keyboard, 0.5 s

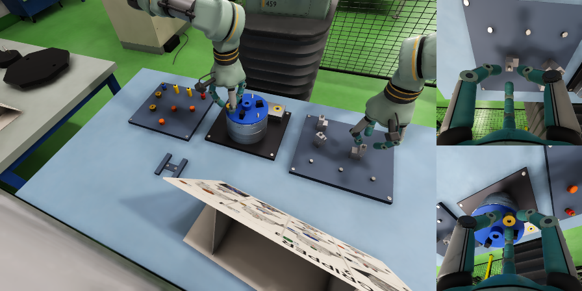R -13 466 505, 0 100 0, -19 0 98, 31, tips 0 -24 147, 21 12 147, -20 11 147. L 347 506 377, 0 100 0, -99 0 -15, 31, tips 0 24 146, 21 -12 146, -20 -12 146. Base. Camera 590, -8 79 60, 99 10 0

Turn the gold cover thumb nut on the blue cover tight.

R> f3 s1 x11 thumb 0 6 0 index -5 -2 0 middle 5 -2 0
